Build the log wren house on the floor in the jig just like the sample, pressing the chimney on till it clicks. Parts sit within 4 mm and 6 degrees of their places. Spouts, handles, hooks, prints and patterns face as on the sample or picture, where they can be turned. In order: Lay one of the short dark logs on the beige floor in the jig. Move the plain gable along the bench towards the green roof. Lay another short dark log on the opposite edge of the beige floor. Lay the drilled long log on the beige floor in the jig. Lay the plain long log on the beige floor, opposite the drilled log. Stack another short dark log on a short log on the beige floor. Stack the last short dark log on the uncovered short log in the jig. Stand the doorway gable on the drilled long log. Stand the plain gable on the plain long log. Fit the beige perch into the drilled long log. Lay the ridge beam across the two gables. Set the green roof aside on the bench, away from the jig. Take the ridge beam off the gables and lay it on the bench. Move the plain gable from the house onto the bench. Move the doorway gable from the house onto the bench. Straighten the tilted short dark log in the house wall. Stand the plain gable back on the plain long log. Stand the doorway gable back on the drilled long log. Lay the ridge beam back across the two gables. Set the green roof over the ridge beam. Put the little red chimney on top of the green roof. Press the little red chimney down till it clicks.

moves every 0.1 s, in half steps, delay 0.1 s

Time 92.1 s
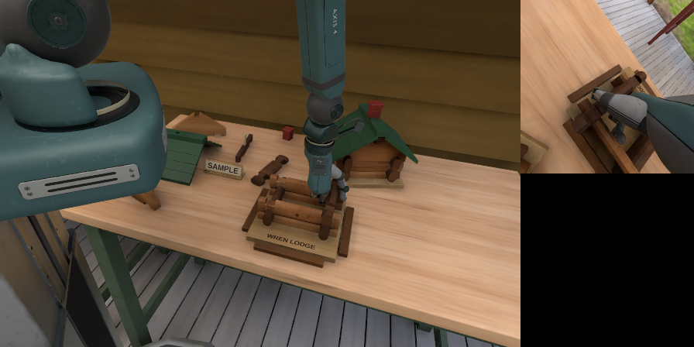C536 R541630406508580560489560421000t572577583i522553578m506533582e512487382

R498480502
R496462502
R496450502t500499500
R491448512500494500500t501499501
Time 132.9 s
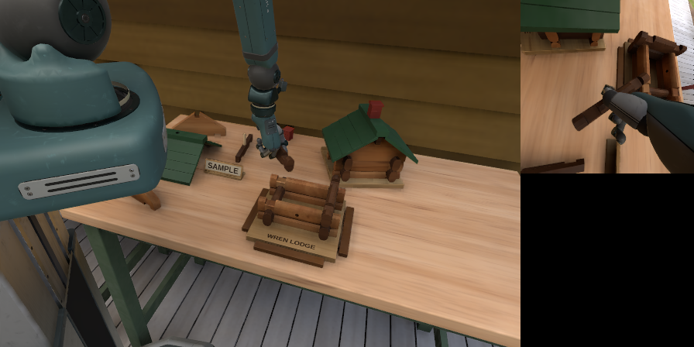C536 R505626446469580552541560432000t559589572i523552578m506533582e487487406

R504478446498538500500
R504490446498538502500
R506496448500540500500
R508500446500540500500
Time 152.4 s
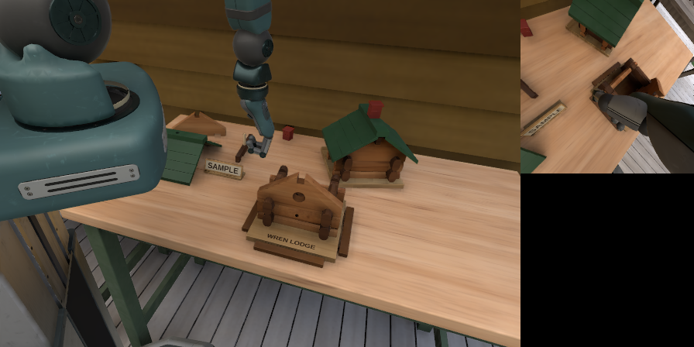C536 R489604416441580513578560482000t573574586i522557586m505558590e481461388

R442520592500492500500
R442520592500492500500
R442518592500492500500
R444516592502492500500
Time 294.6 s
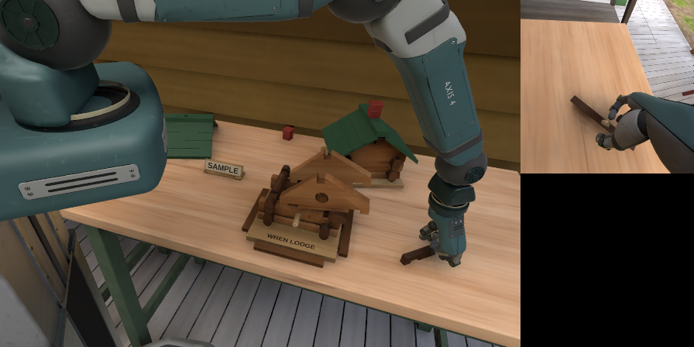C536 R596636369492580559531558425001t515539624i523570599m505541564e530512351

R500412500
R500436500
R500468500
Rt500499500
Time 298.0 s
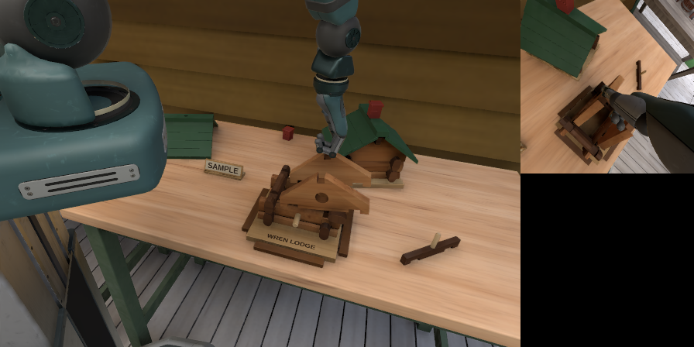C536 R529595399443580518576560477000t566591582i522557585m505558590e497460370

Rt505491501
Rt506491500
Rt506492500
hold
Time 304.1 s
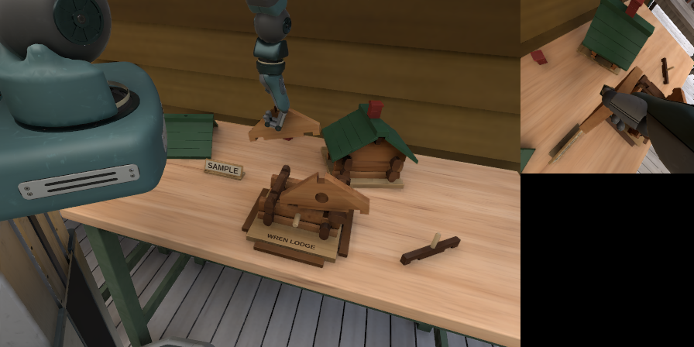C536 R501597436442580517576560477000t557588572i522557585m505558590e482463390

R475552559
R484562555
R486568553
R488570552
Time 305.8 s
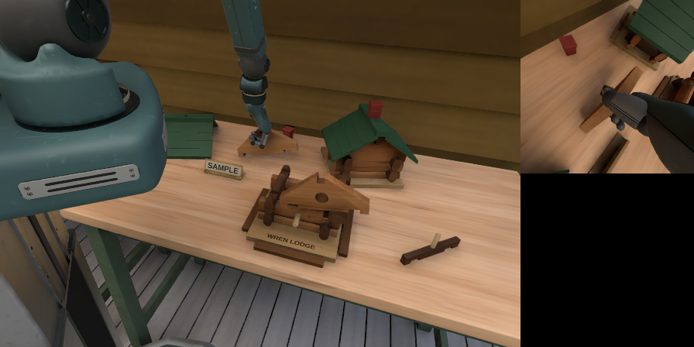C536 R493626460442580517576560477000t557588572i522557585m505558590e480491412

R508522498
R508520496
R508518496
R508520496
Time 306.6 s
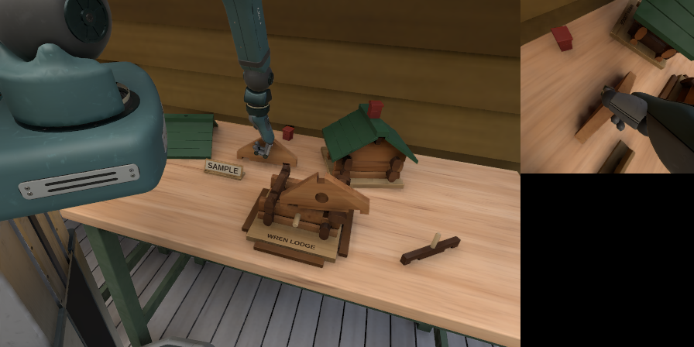C536 R496634459442580518576560477000t557588572i522556585m505558590e483499413

hold
hold
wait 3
Rt519486511
Rt529476512
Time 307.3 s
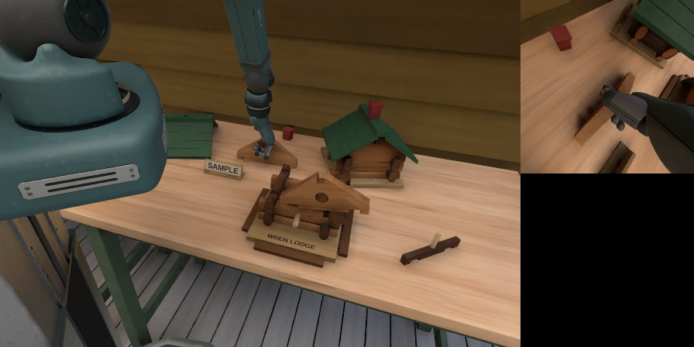C536 R497634459442580518576560477000t557588572i522556585m505558590e483499413

Rt528474511
Rt510490505
Rt495504501
Rt490510500
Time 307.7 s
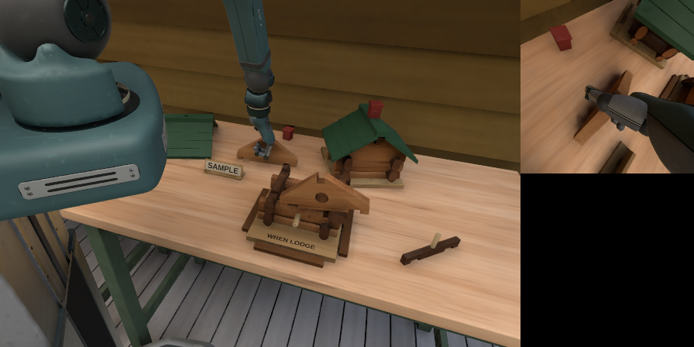C536 R497634459442580518576560477000t585565585i522557585m505558590e483499413

Rt492508499
Rt495504500
hold
hold
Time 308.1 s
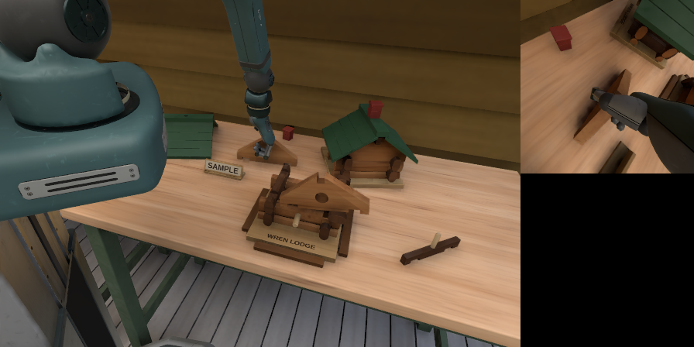C536 R497634459442580518576560477000t575574584i522557585m505558590e483499413

R500490498
R498478496
R498460496
R500446496
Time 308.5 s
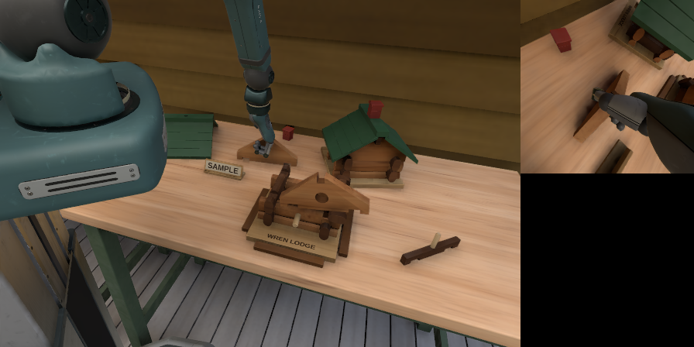C536 R496630458443580518576560477000t574575584i522557585m505558590e483495412

R502438490
R507438478
R514444451
R523454425
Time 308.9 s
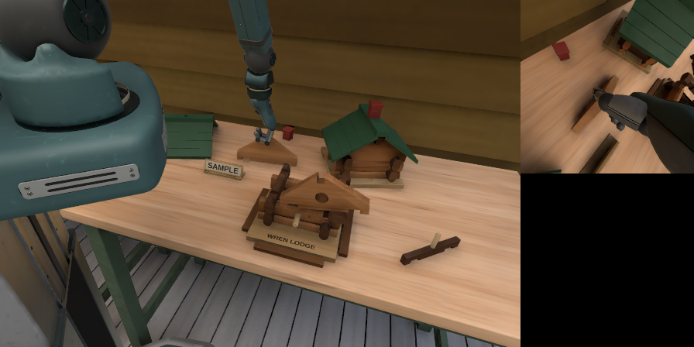C536 R498618454443580518577560477000t574575585i522557585m505558590e483483406

R530464405
R533468395
R533470391
R533468391498502502500
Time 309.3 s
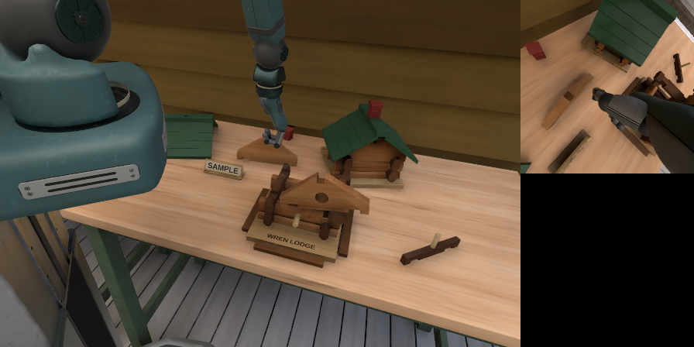C536 R503611436443580518577560477000t574575585i522557585m505558590e486474398

R533468391
R535470391
R535470391500500500500
R533470391
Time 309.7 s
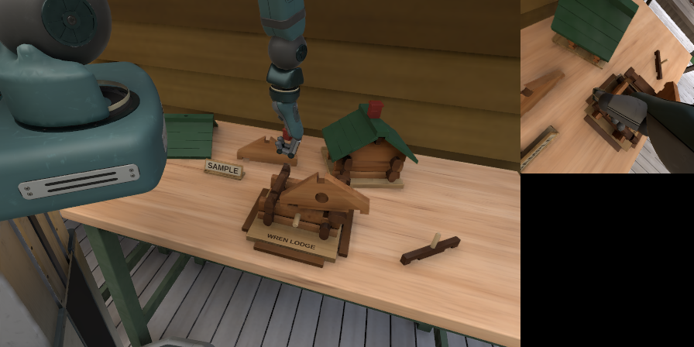C536 R510605413443580518576560476000t574575585i522557585m505558590e491465385

R533470391
R533472391
R533476395
R530480403
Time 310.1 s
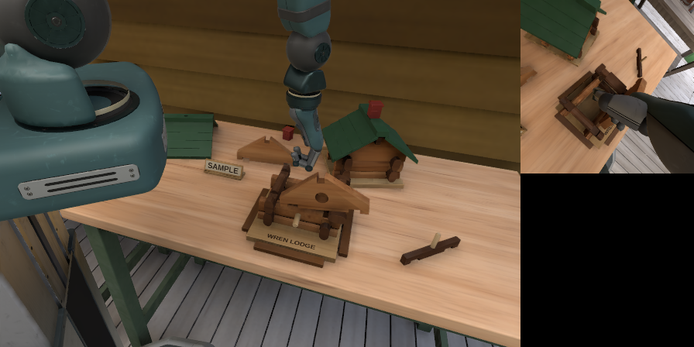C536 R518598388443580519576560476000t574575585i522557585m505558590e495457366

R523488425
R516494451
R509498476500502500500
hold
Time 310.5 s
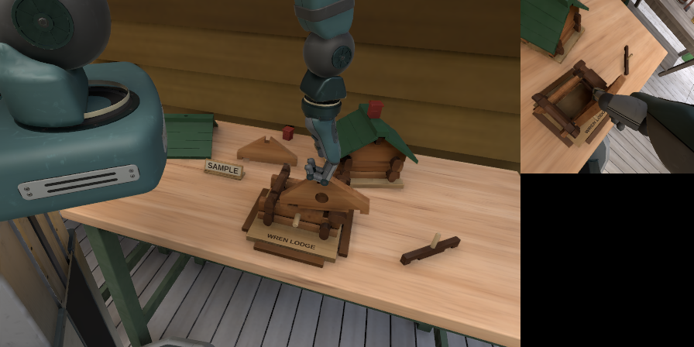C536 R522596376443580519576560475000t574575585i522557585m505558590e497455358

R500500500500500500500
hold
hold
R502510502
R502522502
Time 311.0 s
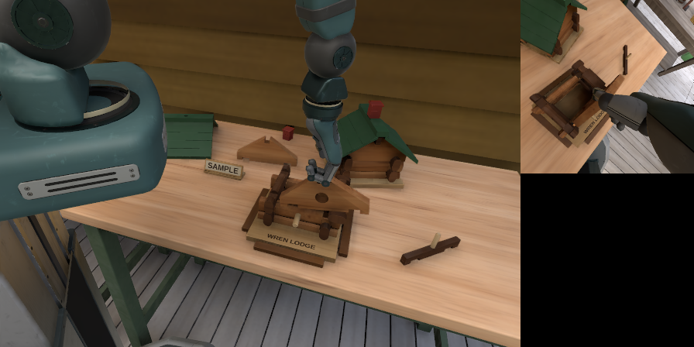C536 R522596376443580519576560475000t574575585i522557585m505558590e497455358

R502540502
R502554502
R502558502
R502550504
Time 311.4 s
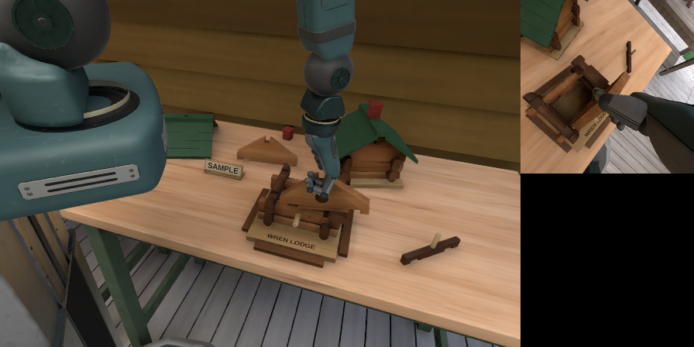C536 R522605376443580519576560475000t574575585i522557585m505558590e502461360

R502534504
R500520502
hold
hold
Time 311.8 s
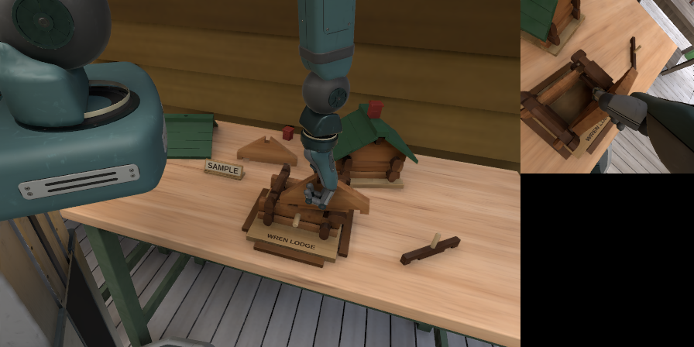C536 R522612377443580519576560475000t574575585i522557585m505558590e508467363

R500500500
hold
Rt490506498
Rt479512493
Rt481510493
Rt485507493
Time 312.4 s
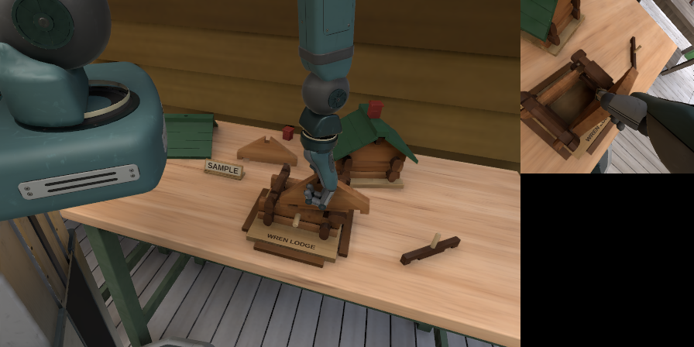C536 R522612377443580519576560475000t558584579i522557585m505558590e508467363

Rt488505492
Rt489506492
hold
Rt489505494
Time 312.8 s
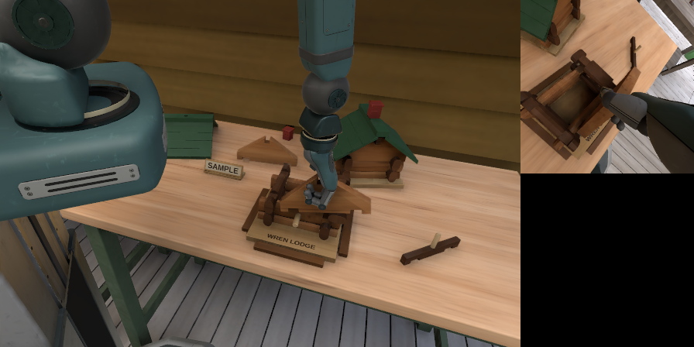C536 R522612377443580519576560475000t557587575i522557585m505558590e508467363

hold
Rt490504495
hold
hold
R500496500
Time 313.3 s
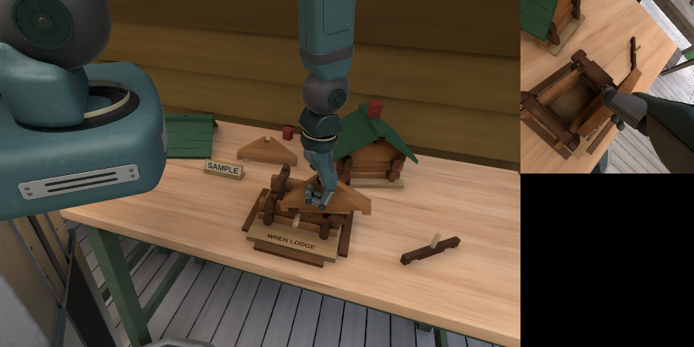C536 R522612377443580519576560475000t557589571i522557585m505558590e508467363

R500492500
R500482500
R500470500
R500458500
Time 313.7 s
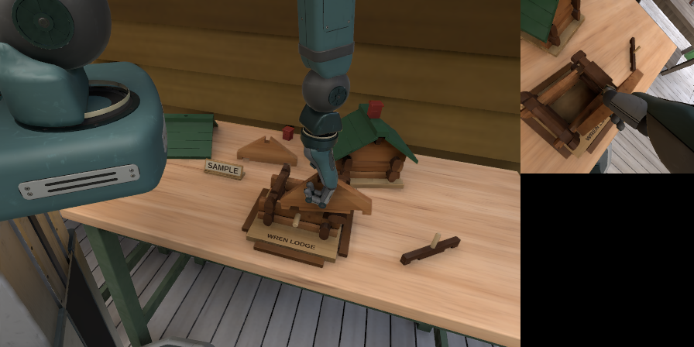C536 R522610377443580519576560475000t557590571i522557585m505558590e507466362

R500452500
R500458500
R500470500
R500484500
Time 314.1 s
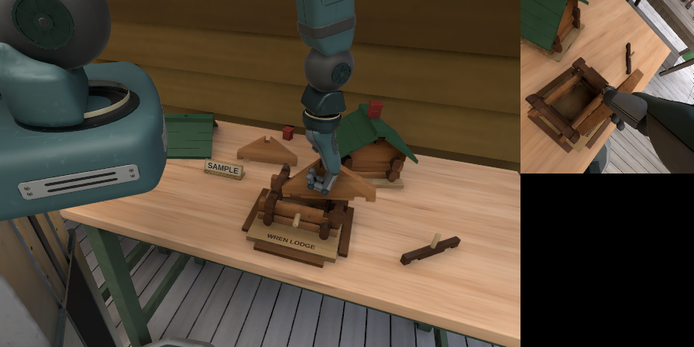C536 R522601377443580519576560475000t557590571i522557585m505558590e500458360

hold
hold
hold
hold
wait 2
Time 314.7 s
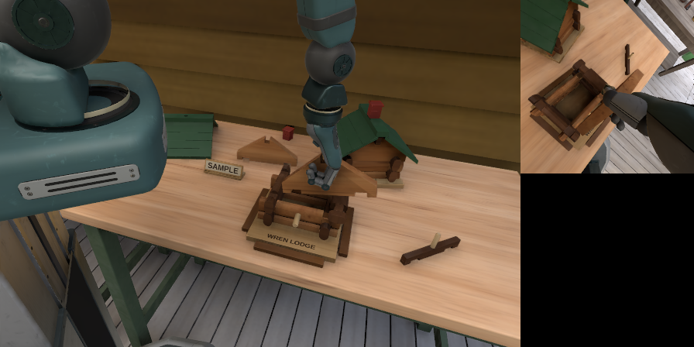C536 R522599377443580519576560475000t557590571i522557585m505558590e499458360

R494492506
R485486511
R471480523
R458480534
R444486544
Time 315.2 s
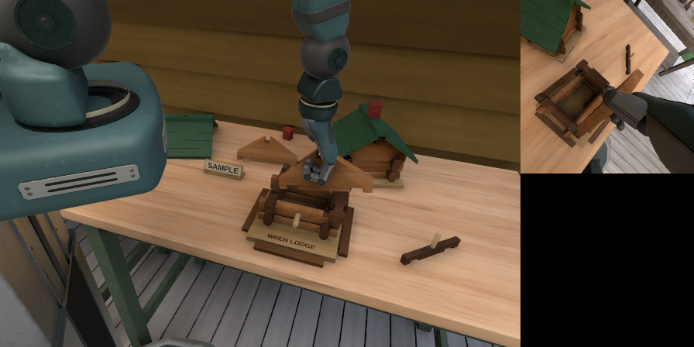C536 R519597380443580519576560475000t557590571i522557585m505558590e496456361

R434492549
R428498551
R426502551
R426504551
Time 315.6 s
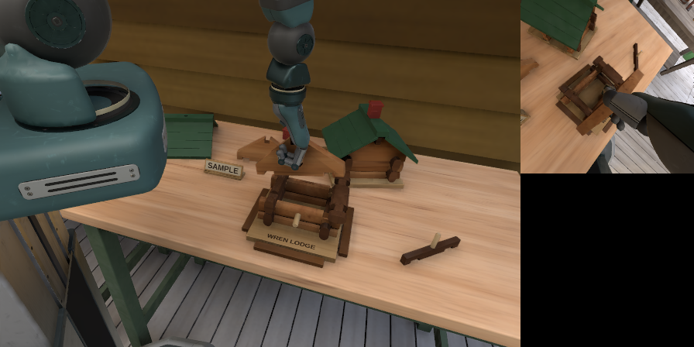C536 R506595389443580519576560475000t557590571i522557585m505558590e488453367

R426504551
R426504551
R426504551
R426504551
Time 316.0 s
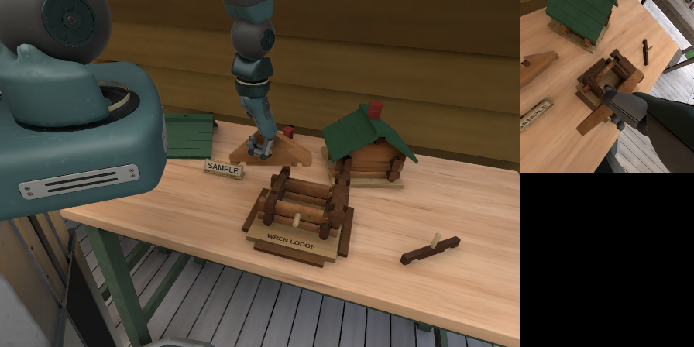C536 R491596400443580519576560475000t557590571i522557585m505558590e480452376

R426504551
R426504551
R428506549
R430510547
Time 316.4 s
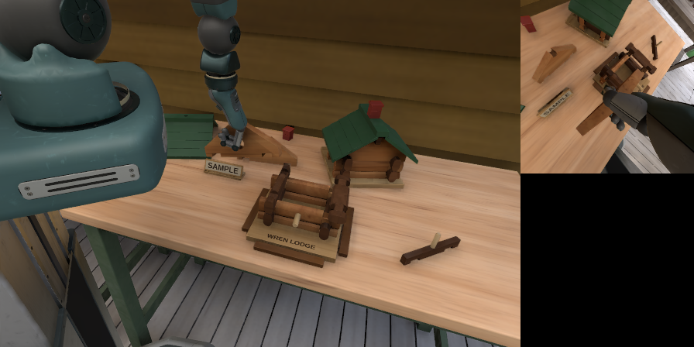C536 R475597411443580519576560475000t557590571i522557585m505558590e470453384

R436516545
R448530538
R459548526
R473568517
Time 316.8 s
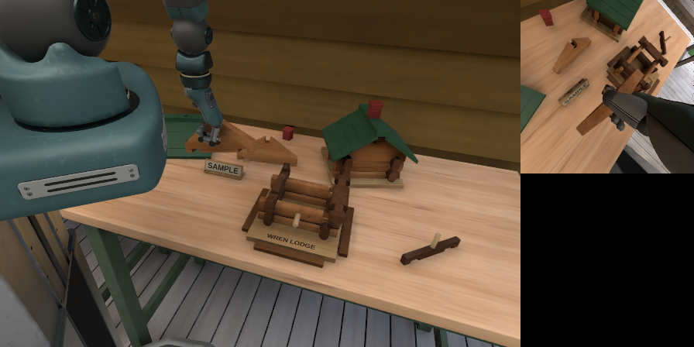C536 R461602421443580519576560475000t557590571i522557585m505558590e461459395

R484580509
R490578506
R492570504
R494552504
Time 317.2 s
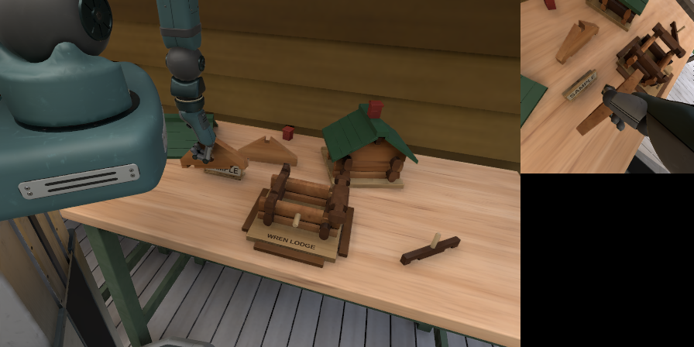C536 R457616423443580518576560475000t557590571i522557585m505558590e461470405

R496534502
R500516500
hold
hold
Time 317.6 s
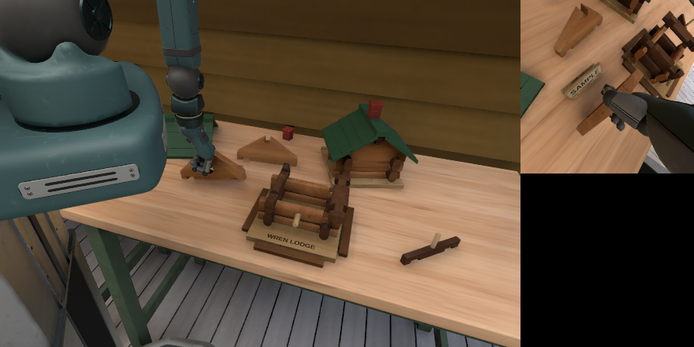C536 R456625423443580519576560475000t557590571i522557585m505558590e462477411

hold
R500504500
R500512500
R500518500
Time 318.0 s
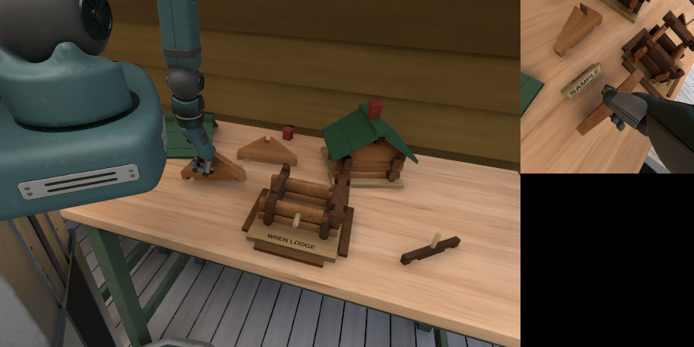C536 R456625423443580519576560475000t557590571i522557585m505558590e462478411

R502522498
R506520498
R506518498
R506516498
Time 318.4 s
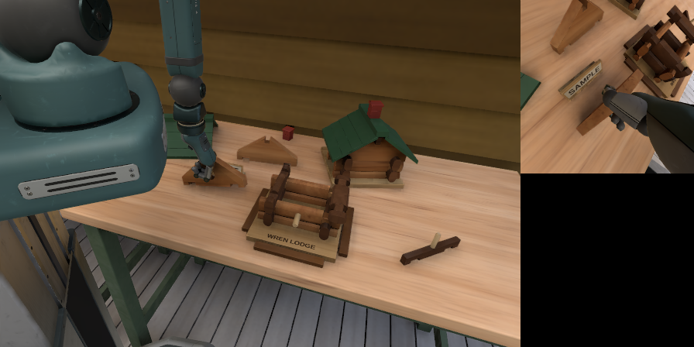C536 R457630423443580519576560475000t557590571i522557585m505558590e463482413

R506518496
R506518496
R506518498
R506514498
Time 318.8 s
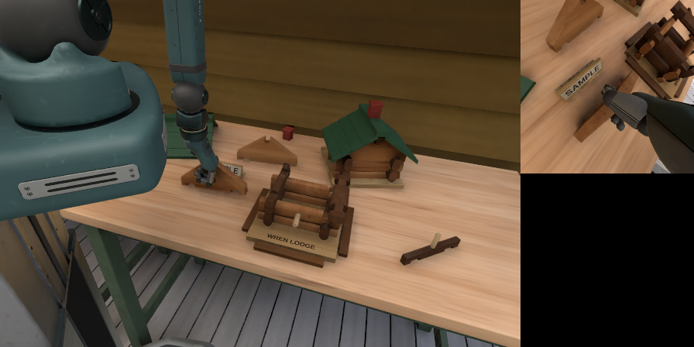C536 R458633423443580519576560475000t557589570i522556585m505558590e464485415

R504510498
hold
hold
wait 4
Rt520486511
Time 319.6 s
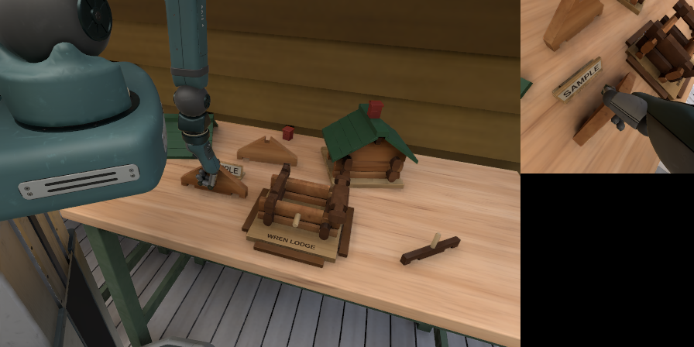C536 R459635423443580519576560475000t557589570i522556585m505558590e465487415

Rt530476512
Rt530474509
Rt513487505
Rt496502502
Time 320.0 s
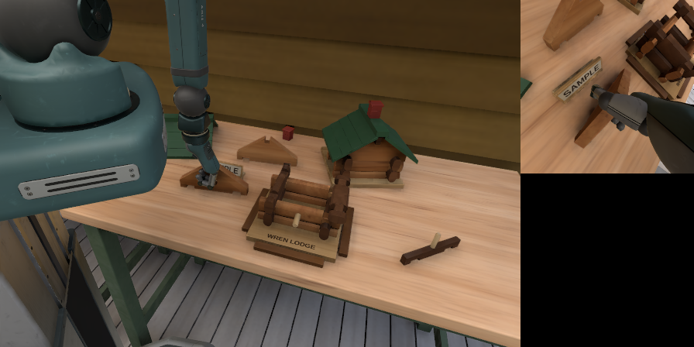C536 R459635423443580519576560475000t584570581i522557585m505558590e465487415

Rt489509501
Rt490508500
hold
Rt497502500
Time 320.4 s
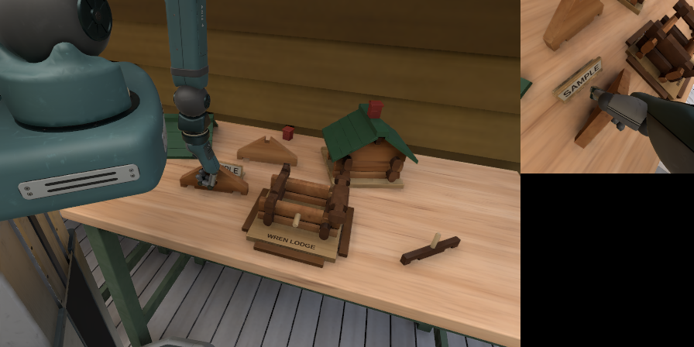C536 R459635423443580519576560475000t577574583i522557585m505558590e465487415

hold
hold
R498488498
R498470496
R498446496
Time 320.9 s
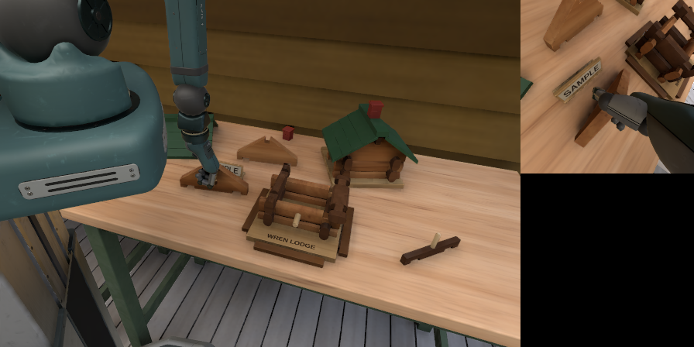C536 R459633422443580519576560475000t575575583i522557585m505558590e465487415

R500432496
R500438498
R500458498
R500478500498500500500
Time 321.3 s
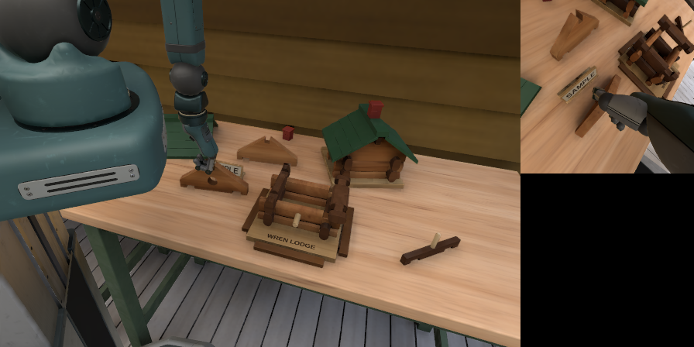C536 R459620422443580519576560475000t575575583i522557585m505558590e463473408

hold
hold
hold
R500490500t494515498i500513513m500514515
R500478500t490520497
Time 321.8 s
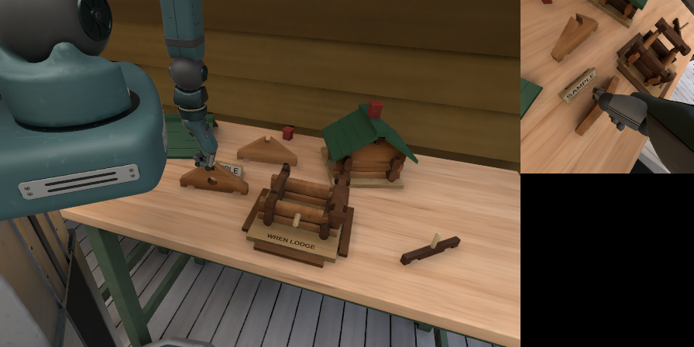C536 R459619422443580518576560475000t575575583i522557585m505558590e463472407

R502462498i501512509m500513510
R510452496i501507505m500508505
R531454487t496504499
R555462480
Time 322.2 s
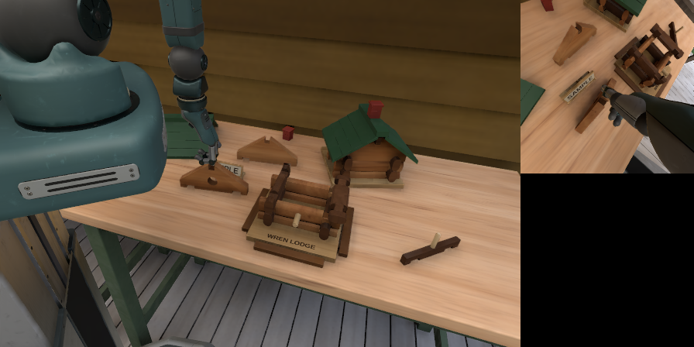C536 R460611421443580519576560475000t566594580i523572600m505575606e464464400

R581476474
R597486468
R606492465
R608492463
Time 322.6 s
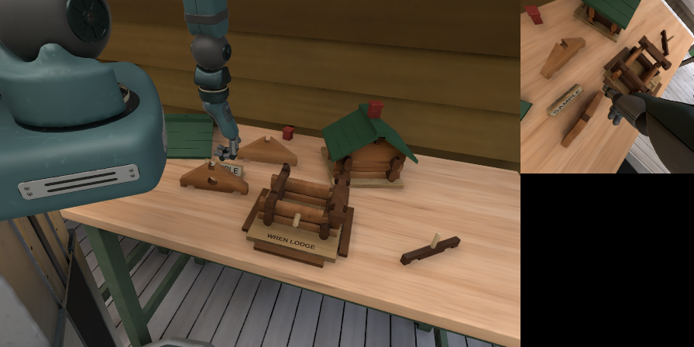C536 R477606416443580519576560475000t564596580i523573601m505576607e477461391

R610494463
R610494463500498500500
R608496463
R608496463
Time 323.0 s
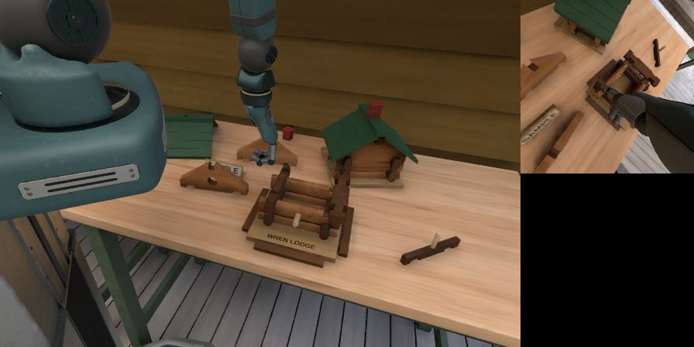C536 R497605409442580518576560475000t564596580i523573601m505576607e487461384

R608498463
R610498465
R610498465
R608498463
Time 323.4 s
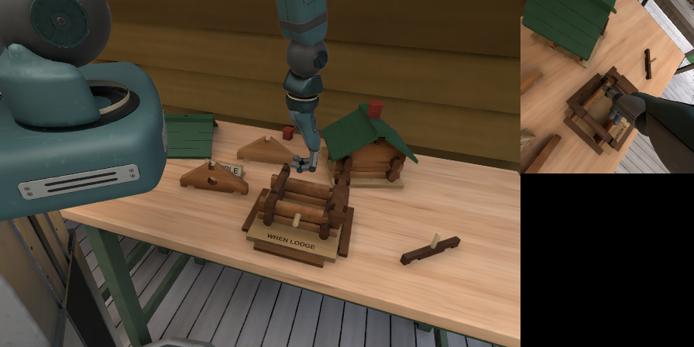C536 R520604401442580518576561475000t564596580i523573601m505576607e498464375

R606504463
R602512464
R587528470
R569538479
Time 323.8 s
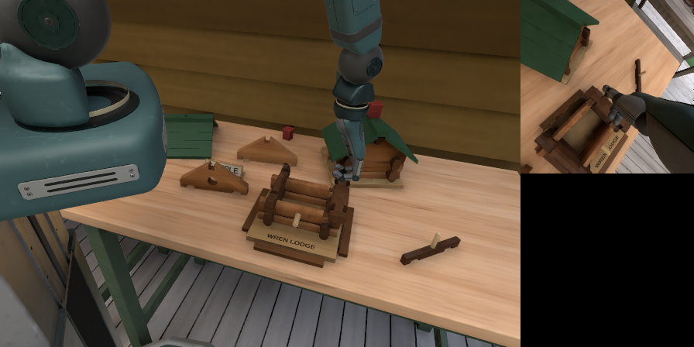C536 R542605393442579518576561476000t564596580i523573601m505576607e508470368

R541538488
R518532495
R504518498
hold
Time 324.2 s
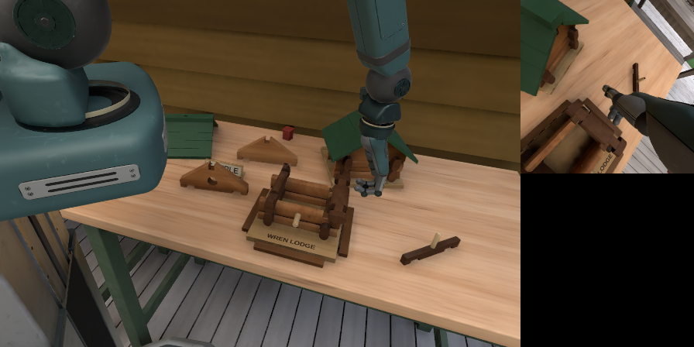C536 R552613390442579518576561476000t564596580i523573601m505576607e515479367

hold
R500510498
R498524496500504500500
R496540494500506498500
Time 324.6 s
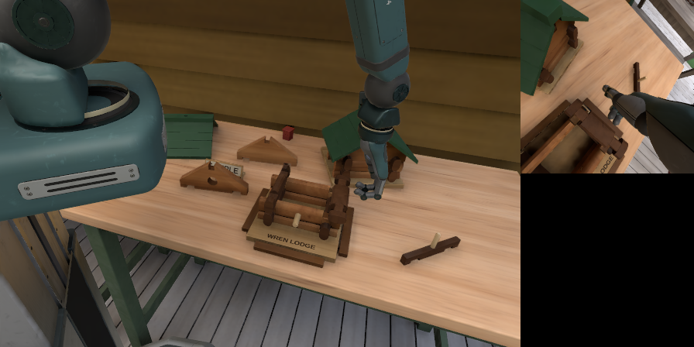C536 R552615389442580518576560475000t564596580i523573601m505576607e516480367

R496548492500508498500
R496550494
R496548498
R492538502
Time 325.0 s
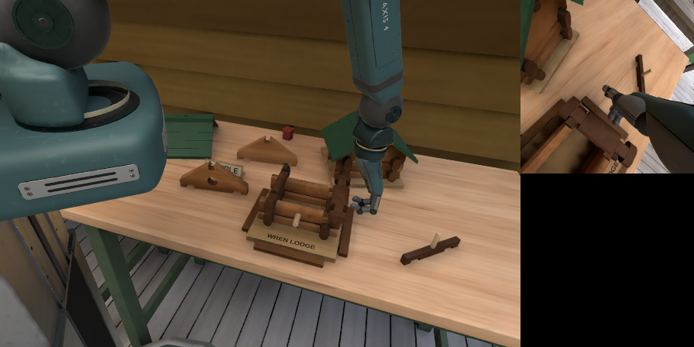C536 R551624388444580521575560472000t564596580i523573601m505576607e519486367

R488526505
R484514507
R482508505
R482502505
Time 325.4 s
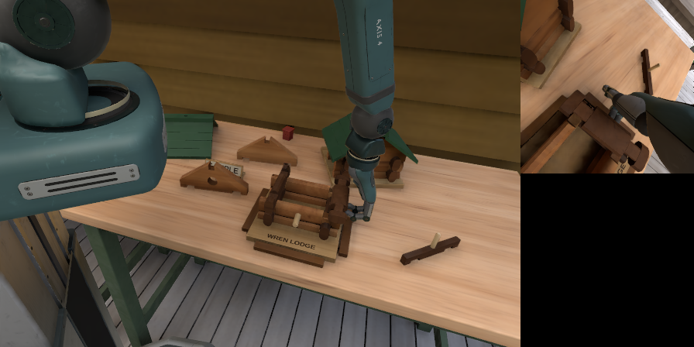C536 R548630390444580521575560472000t564596580i523573601m505576607e520490369

R484498505
R488496505
R490496504
R494496502
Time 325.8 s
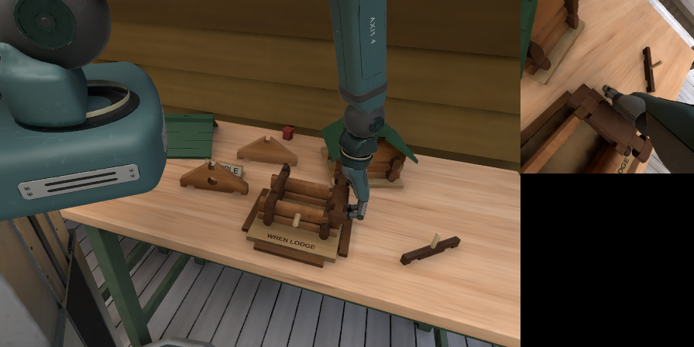C536 R546629391444580521575560472000t564596580i523573601m505576607e519489370

R496494500
R498494500
R498494502
R498494502
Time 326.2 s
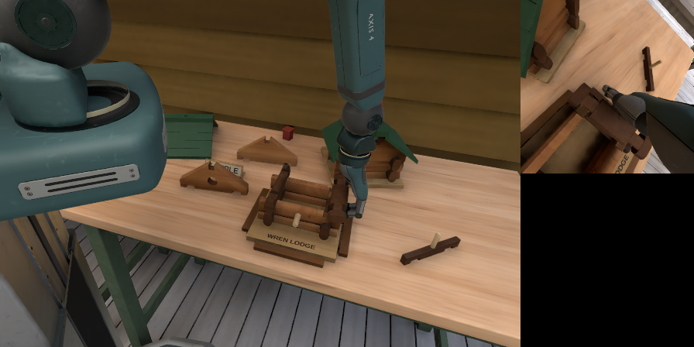C536 R545628391444580521575560472000t564596580i523573601m505576607e518488370

R498492500
R498492500
R498492500
R498492500
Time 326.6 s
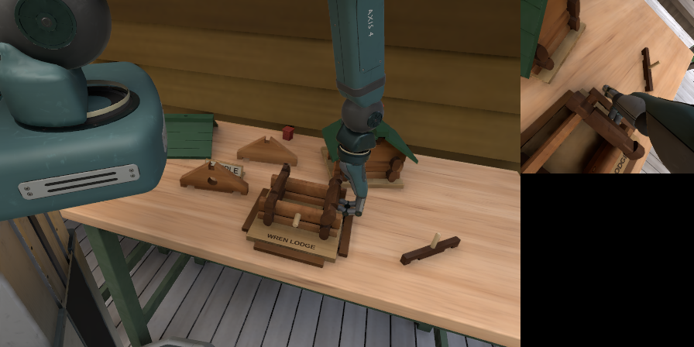C536 R544627391444580521575560472000t564596580i523573601m505576607e518487370

R498492500
R498494500
R498494500
R500492500
